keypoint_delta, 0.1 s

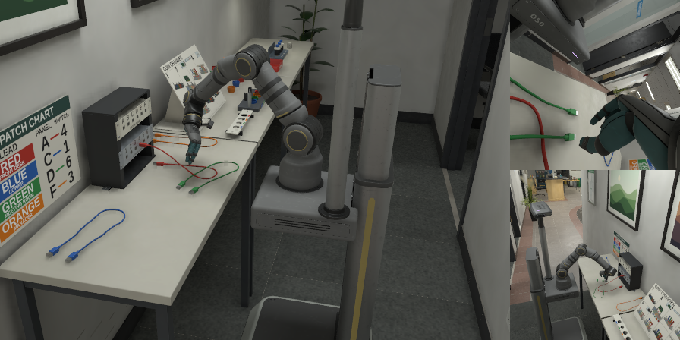R -203 716 1531, -29 91 -30, 33 -20 -92, 14, tips 13 21 105, 13 59 105, 6 37 62. Base. Camera 797, 1 44 90, 100 -2 0

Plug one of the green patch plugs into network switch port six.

R503509507483491485501493484t500500500i500501501m500500500
